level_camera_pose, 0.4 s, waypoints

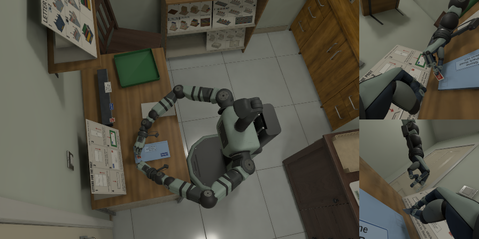R -136 1717 443, -21 70 -69, -19 -72 -67, 0, tips 14 34 104, 17 41 105, 5 38 53, -8 36 46. L -113 1681 368, -27 94 19, 77 34 -55, 0, tips 18 -37 68, 15 -40 105, 5 -37 63, -8 -34 55. Base. Camera 2589, 6 93 37, 100 -7 0
R466929361479570431481428433000t500500500i500500500m500500500r500500500 L472920342473594519577534445000t500500500i500500500m500500500r500500500 B500500500

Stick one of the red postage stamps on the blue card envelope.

R466930361479570431481428433000t503510496i499491496 L463931344472594519576534445000t501499501
